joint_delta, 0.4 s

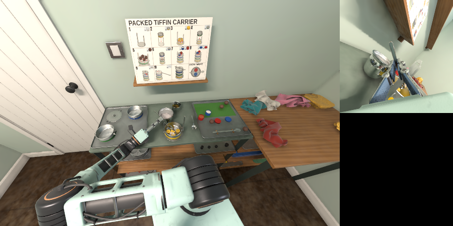R joints -82 89 -45 106 -34 63 92, 447 13 112, 40 -90 17, -54 -8 84, 8. Torso joints 354. Base. Head -20 48. Camera -6 108 688, 63 -23 -74, -34 -94 0

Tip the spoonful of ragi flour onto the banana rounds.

R519371482585474372455496
